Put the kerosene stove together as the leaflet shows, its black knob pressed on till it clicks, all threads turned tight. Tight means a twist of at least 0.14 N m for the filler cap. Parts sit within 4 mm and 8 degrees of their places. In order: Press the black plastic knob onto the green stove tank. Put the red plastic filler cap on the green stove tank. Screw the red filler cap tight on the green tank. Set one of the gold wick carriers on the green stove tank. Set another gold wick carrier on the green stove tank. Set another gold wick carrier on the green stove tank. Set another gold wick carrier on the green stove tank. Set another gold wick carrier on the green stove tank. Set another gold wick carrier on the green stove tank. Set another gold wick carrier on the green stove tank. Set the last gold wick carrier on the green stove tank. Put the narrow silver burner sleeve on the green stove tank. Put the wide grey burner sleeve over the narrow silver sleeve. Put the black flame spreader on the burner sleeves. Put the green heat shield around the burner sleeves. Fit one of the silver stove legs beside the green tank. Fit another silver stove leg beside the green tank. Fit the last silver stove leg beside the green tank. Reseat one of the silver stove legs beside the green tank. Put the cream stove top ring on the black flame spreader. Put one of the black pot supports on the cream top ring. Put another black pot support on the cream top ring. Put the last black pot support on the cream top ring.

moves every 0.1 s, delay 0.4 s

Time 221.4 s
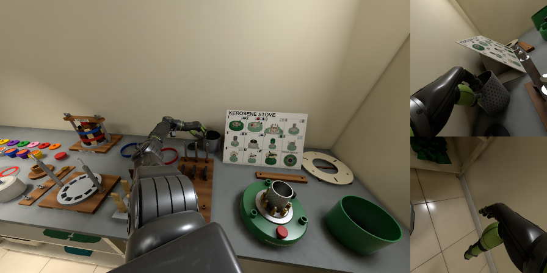C535 R576735177497597478588513546096t515488623i521606624m504606625r487607622l472604602e507632155 L496623425554584508417554487004t515462625i524443626m506442625r490460566l479461560e446591347 E566535

Lr500500497l501499497
Lr500500497
Lr500500497l500500498
Li499510496r500500497l500500498
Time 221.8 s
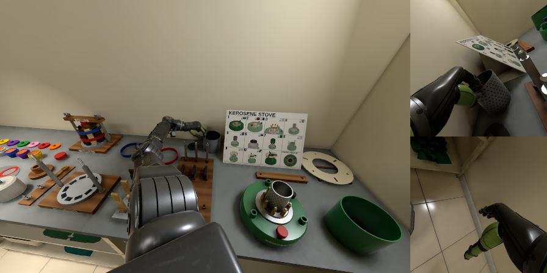C535 R576735177497597477588513546096t515488623i521606624m504606625r487607622l472604602e507632155 L496624424553584508417554487000t515459624i523445625m506444625r490460564l479461557e446591347 E566535

hold
L501496499r500499497l500499498
L499486499
L498474499
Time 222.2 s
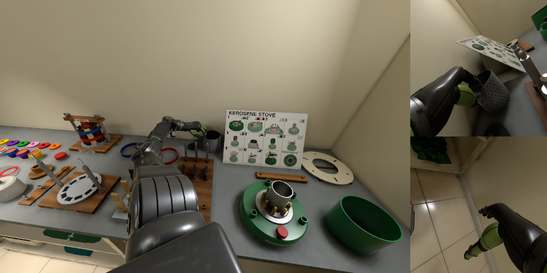C535 R576735177497597478588513546096t515488623i521606624m504606625r487607622l472604602e507632155 L496624424553584508417554487000t515459624i523445625m506445625r490460560l479460555e446591347 E566535

L497462498r499499499l500499499
L496452498
L495445498
L496442498500501500500t502480492r500498499l500500499
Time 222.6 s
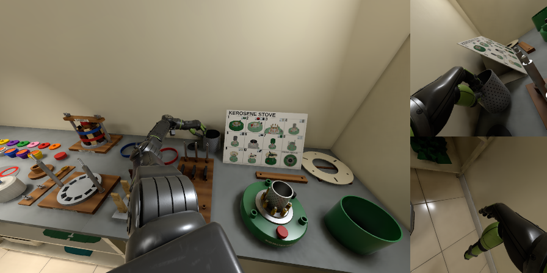C535 R576735177497597477588513546096t515488623i521606624m504606625r487607622l472604602e507632155 L495620424553584508417554486000t515459624i524445625m506445625r490459557l479459552e445590347 E566535

L496441498e499476507
L497443497e500476507
L498449493500502500500
L499457486500503500500
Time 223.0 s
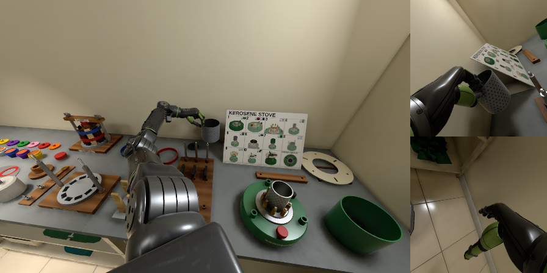C535 R576735177497597478588513546096t515488623i521606624m504606625r487607622l472604602e507632155 L493602424553584509417554487000t515459624i524445625m506445625r490458557l478458552e441584347 E566535

L500470476500505500500
L501480465500507500500
L503487453500510499500e487518487
L505490443500512499500e486522484
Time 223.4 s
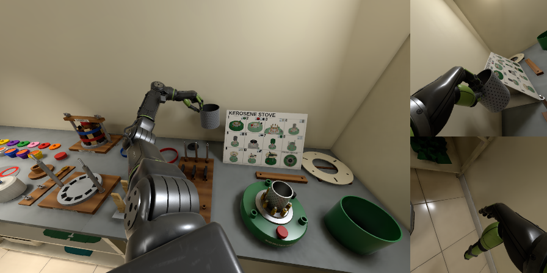C535 R576735177497597478588513546096t515488623i521606624m504606625r487607622l472604602e507632155 L492576422554584507417554489000t515459624i524445625m506445625r490457556l478458551e441575350 E566535

L512493438500513500500e488521484
L521494438500513500500e492520485
L529498440499513500500i497509496m499511494e495518488
L537500443499512499500e497515490
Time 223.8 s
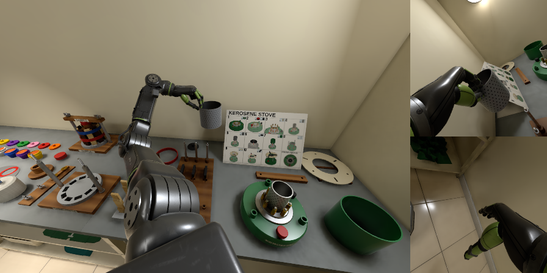C535 R576734177497597478588513546096t515488623i521606624m504606625r487607622l472604602e507632155 L492568405554584501416554499000t515459624i524445625m506445625r490457556l478458551e438579347 E566535

L542501447499511499500e499510494
L546501449499510499500e501506498
L549503452499509499500e503502502
L551503453499508499500e506497506
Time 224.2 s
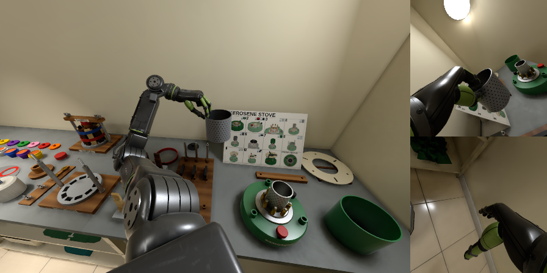C535 R576735177498597478588513546096t515488623i521606624m504606625r487607622l472604602e507632156 L501566378553584491417554514000t515459624i523445625m506445625r490457556l478458551e434588340 E566535

L551503455499508499500e507491510
L550504458499508499500e509485514
L545504461499507499500
L539503466500505499500
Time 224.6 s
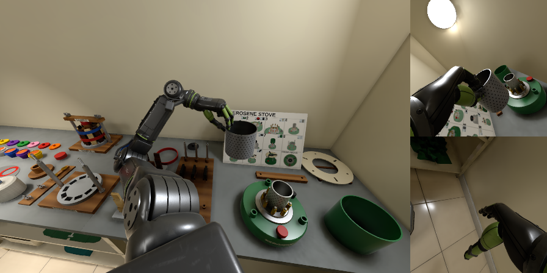C535 R576734177498597478588513546096t515488623i521606624m504606625r487607622l472604602e506632156 L521568356551584483420554526000t515459624i523445625m506445625r490457556l478458551e434590339 E566535

L532503473500504499500
L526503478499504499500
L519505484
L513508489500501499500
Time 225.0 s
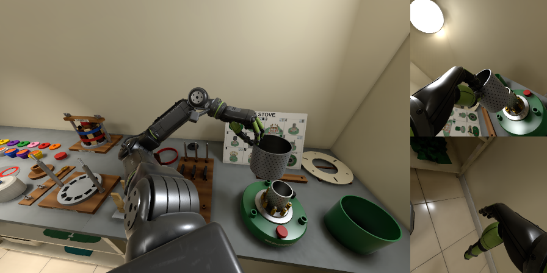C535 R576735177497597477588513546096t515488623i521606624m504606625r487607622l472604602e506632156 L537570340549584478423554533000t515459624i523445625m506445625r490457556l478458551e437585345 E566535

L507511494
L503513497500501500500
L501509499e496500498
L501504500
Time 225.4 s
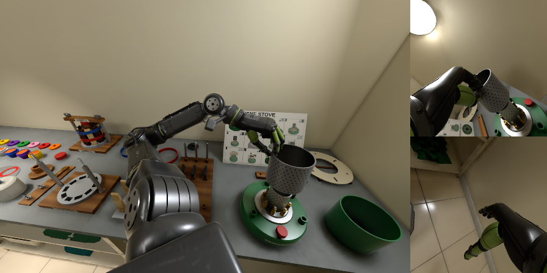C535 R576735177497597477588513546096t515488623i521606624m504606625r487607622l472604602e506632156 L549572329548584475425554537000t515459624i523445625m506445625r490457556l478458551e441578350 E566535

hold
hold
hold
hold
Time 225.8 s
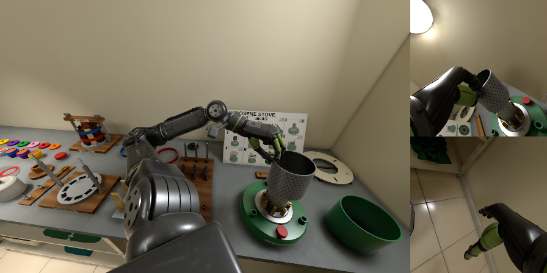C535 R576734177497597478588513546096t515488623i521606624m504606625r487607622l472604602e506632156 L550577328548584474425554538000t515459624i523445625m506445625r490457556l478458551e441578350 E566535

Lt501481492
hold
hold
L502502498502500501500
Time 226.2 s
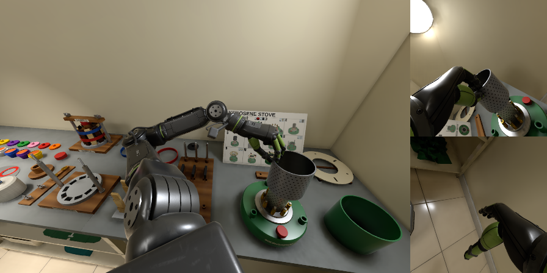C535 R576734177497597478588513546096t515488623i521606624m504606625r487607622l472604602e506632156 L550577328548584474425554538000t515459624i523445625m506445625r490457556l478458551e441578350 E566535

L503506496504500502500
L503509496504500502500
L503510497504500502500
L502512498
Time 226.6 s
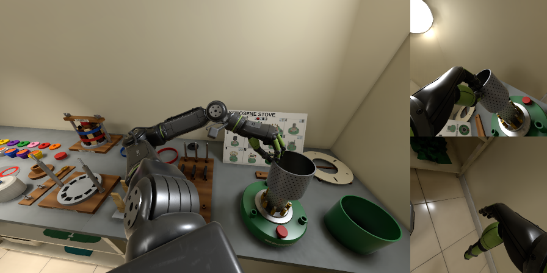C535 R576734177497597477588513546096t515488623i521606624m504606625r487607622l472604602e506632156 L550577328548584475425554538000t515459624i523445625m506445625r490457556l478458551e441578350 E566535

L501514498
L501517499
L501518499
L501516499
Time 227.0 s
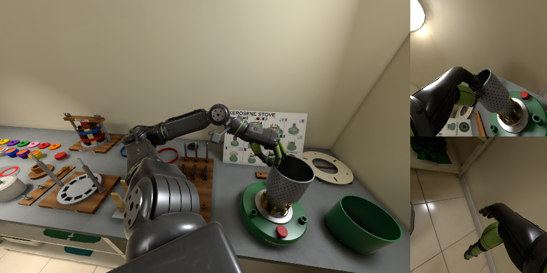C535 R576734177497597477588513546096t515488623i521606624m504606625r487607622l472604602e506632156 L551582327545587480424549542000t515459624i523445625m506445625r490457556l478458551e441576350 E566535

L501513499
L500508499
L501503500
hold
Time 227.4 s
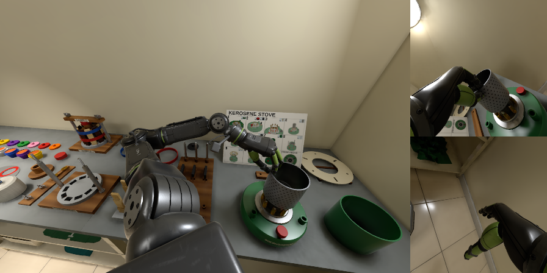C535 R576734177497597477588513546096t515488623i521606624m504606625r487607622l472604602e506632156 L551589327545587480424549541000t515459624i523445625m506445625r490457556l478458551e440578349 E566535

L501499499
hold
hold
hold
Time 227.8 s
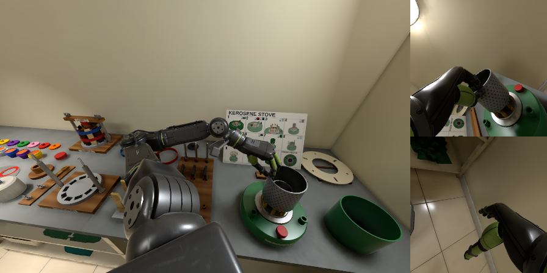C535 R576734177497597478588513546096t515488623i521606624m504606625r487607622l472604602e506632156 L551593327545587480424549541000t515459624i523445625m506445625r490457556l478458551e439580348 E566535

hold
hold
L501504500500500501500
L501509500e499497500
L501513499
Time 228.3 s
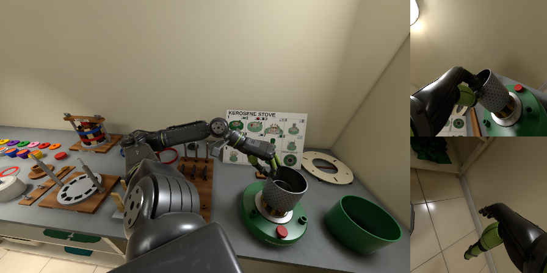C535 R576734177497597478588513546096t515488623i521606624m504606625r487607622l472604602e506632156 L551593327545587480424549542000t515459624i523445625m506445625r490457556l478458551e439580348 E566535

L501514499
L501516499
L501517499
L501515499
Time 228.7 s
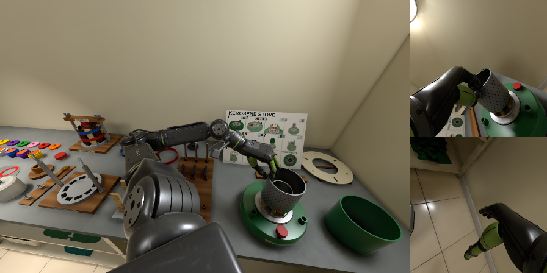C535 R576734177497597478588513546096t515488623i521606624m504606625r487607622l472604602e506632156 L551596327544587480423549542000t515459624i523445625m506445625r490457556l478458551e439579348 E566535

L500512499
L501507499
L501503500
hold
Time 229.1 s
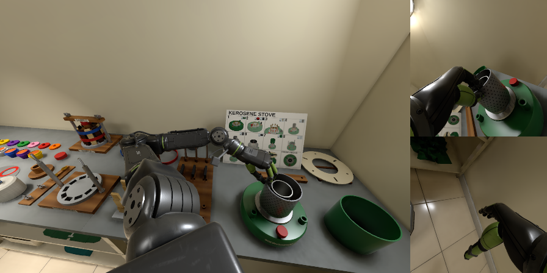C535 R576734177497597478588513546096t515488623i521606624m504606625r487607622l472604602e506632156 L551604327544587480423549541000t515459624i523445625m506445625r490457556l478458551e438580347 E566535

hold
Lt500482492m500511493
hold
L501500499
